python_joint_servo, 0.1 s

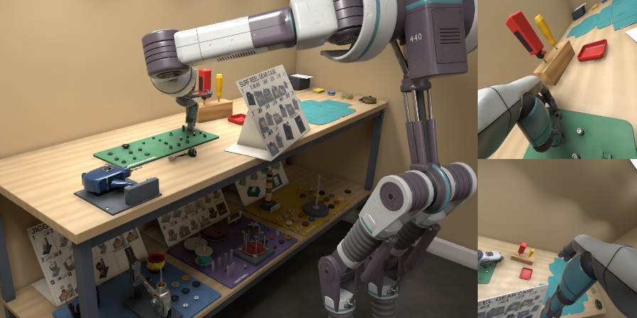R joints 119 21 -62 112 70 -114 81, 597 68 567, 0 0 -100, 100 0 0, 119, tips 21 -14 152, 30 130 154, 6 130 155. L joints 82 63 -86 92 69 -31 10, 744 377 11, 3 -1 -100, -91 42 -3, 12, tips 24 -35 133, 26 -81 135, 8 -55 93. Torso joints 500. Base. Camera -923 989 584, 83 -42 -37, -44 -90 3
right.servo_j([2.075, 0.361, -1.089, 1.957, 1.218, -1.991, 1.407])
right.gripper.move(0.119)
right.move_thumb(0.021, -0.014, 0.152)
right.move_index(0.030, 0.130, 0.154)
right.move_middle(0.006, 0.130, 0.155)
left.servo_j([1.429, 1.106, -1.500, 1.599, 1.206, -0.536, 0.173])
left.gripper.move(0.012)
left.move_thumb(0.024, -0.035, 0.133)
left.move_index(0.026, -0.081, 0.135)
left.move_middle(0.008, -0.055, 0.093)
torso.move(0.500)
base.move(0.000, 0.000, 0.000)

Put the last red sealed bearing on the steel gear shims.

left.servo_j([1.428, 1.106, -1.499, 1.600, 1.204, -0.535, 0.175])
left.gripper.move(0.010)
left.move_thumb(0.024, -0.038, 0.133)
left.move_index(0.026, -0.077, 0.135)
left.move_middle(0.009, -0.055, 0.093)
